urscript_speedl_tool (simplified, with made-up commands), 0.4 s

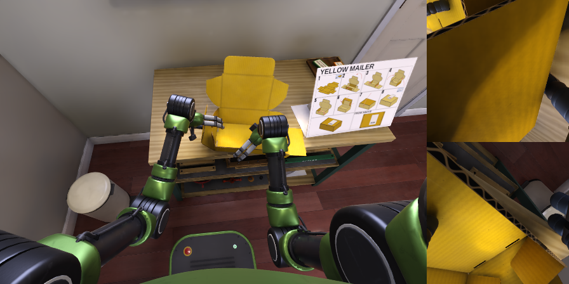R 131 723 401, -41 91 -4, -54 -28 -79, 110, tips 0 -69 144, 12 58 146, -12 58 146. L -5 687 492, 67 70 23, -74 62 25, 74, tips 0 45 145, 12 -50 148, -12 -43 147. Base. Head -5 59. Camera 759, 0 86 51, 100 0 0

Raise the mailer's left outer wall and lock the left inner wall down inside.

right: speedl(in_tool([-0.001, 0.000, -0.001, 0.00, 0.00, 0.00]), a=5)
right: rq_move(74)
right: set_thumb([0.000, 0.019, 0.004])
right: set_index([0.000, 0.000, 0.000])
right: set_middle([0.000, 0.000, 0.000])
left: speedl(in_tool([-0.041, 0.009, 0.020, 0.43, -0.03, 0.33]), a=5)
left: rq_move(96)
left: set_thumb([0.000, 0.028, 0.005])
left: set_index([0.000, -0.020, -0.002])
left: set_middle([0.000, -0.021, -0.002])
set_base([0.000, 0.000, 0.000])
set_head([0.00, 0.00])
